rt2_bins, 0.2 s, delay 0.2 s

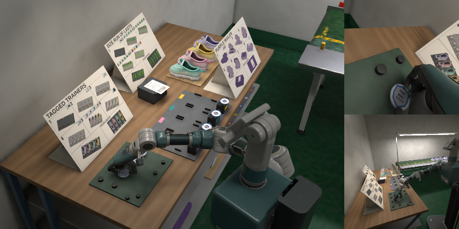R 619 47 836, 0 0 -100, 76 65 0, 26, tips 16 18 107, 16 76 108, 6 43 72, -9 40 64, -21 39 58. Base. Camera -296 718 2115, 52 -55 -65, -72 -69 0

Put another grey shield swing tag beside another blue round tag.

0 128 128 133 128 128 128 187 128 128 128 128 128 128 128 128 128 128 128 128 128 128 128 128 128 128
